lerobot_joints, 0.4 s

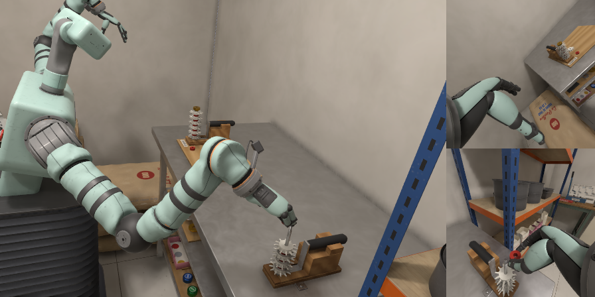R joints 49 54 38 91 59 -119 100, 574 -613 187, 60 15 -78, 24 -97 0, 9, tips 13 24 105, 13 54 106, 6 37 56. L joints -61 95 133 100 158 -133 67, 330 453 374, 0 0 -100, -100 0 0, 81, tips 13 10 103, 18 -89 104, 3 -89 105. Torso joints 117. Base. Camera 175 -1086 619, 39 82 -43, 92 -38 11
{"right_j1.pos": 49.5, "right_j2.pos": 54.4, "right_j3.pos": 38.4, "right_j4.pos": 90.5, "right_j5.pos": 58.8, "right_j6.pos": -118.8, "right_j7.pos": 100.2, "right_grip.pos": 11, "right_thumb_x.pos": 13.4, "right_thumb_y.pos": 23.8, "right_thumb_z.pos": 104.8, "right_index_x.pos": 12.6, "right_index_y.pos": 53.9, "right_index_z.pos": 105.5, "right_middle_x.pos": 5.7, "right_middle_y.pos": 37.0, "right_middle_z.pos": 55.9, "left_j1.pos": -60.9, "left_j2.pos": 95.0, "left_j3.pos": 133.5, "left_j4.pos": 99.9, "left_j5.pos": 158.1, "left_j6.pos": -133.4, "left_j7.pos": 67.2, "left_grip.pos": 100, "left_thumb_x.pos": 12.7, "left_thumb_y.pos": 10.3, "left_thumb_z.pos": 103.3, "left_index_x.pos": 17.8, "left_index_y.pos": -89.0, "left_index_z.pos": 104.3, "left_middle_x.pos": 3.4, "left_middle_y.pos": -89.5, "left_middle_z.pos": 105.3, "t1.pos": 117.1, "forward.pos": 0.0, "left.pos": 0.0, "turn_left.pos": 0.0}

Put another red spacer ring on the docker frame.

{"right_j1.pos": 50.4, "right_j2.pos": 53.8, "right_j3.pos": 35.2, "right_j4.pos": 88.0, "right_j5.pos": 55.2, "right_j6.pos": -113.7, "right_j7.pos": 99.3, "right_grip.pos": 0, "right_thumb_x.pos": 13.8, "right_thumb_y.pos": 28.3, "right_thumb_z.pos": 104.0, "right_index_x.pos": 13.1, "right_index_y.pos": 49.4, "right_index_z.pos": 104.5, "right_middle_x.pos": 5.2, "right_middle_y.pos": 37.2, "right_middle_z.pos": 55.5, "left_j1.pos": -60.9, "left_j2.pos": 95.0, "left_j3.pos": 133.5, "left_j4.pos": 99.9, "left_j5.pos": 158.2, "left_j6.pos": -133.5, "left_j7.pos": 67.2, "left_grip.pos": 100, "left_thumb_x.pos": 12.7, "left_thumb_y.pos": 10.3, "left_thumb_z.pos": 103.3, "left_index_x.pos": 17.8, "left_index_y.pos": -89.0, "left_index_z.pos": 104.3, "left_middle_x.pos": 3.4, "left_middle_y.pos": -89.5, "left_middle_z.pos": 105.3, "t1.pos": 117.1, "forward.pos": 0.0, "left.pos": 0.1, "turn_left.pos": 0.0}
